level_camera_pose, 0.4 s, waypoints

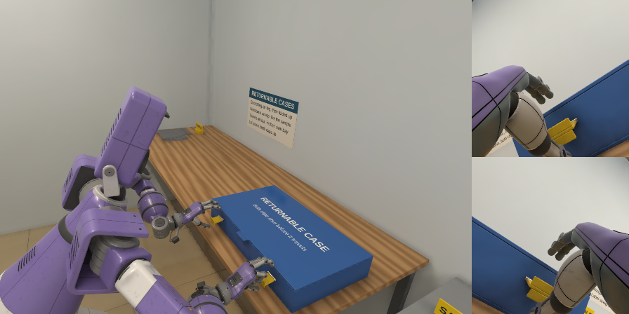R 130 712 760, 78 45 43, 39 -89 22, 82, tips 15 -2 124, 24 95 125, 7 95 125, -10 40 66. L -58 712 1094, 78 46 44, -40 89 -23, 83, tips 15 3 124, 24 -95 126, 6 -95 126, -10 -40 66. Base. Camera 789, 2 37 93, 100 -6 0
R533678440578545543539411522082t500500500i500500500m500500500r500500500 L486678524578546544460589477083t500500500i500500500m500500500r500500500 B500500500

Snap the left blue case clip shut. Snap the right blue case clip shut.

R534679441578545543540411522082 L488678524m500501500
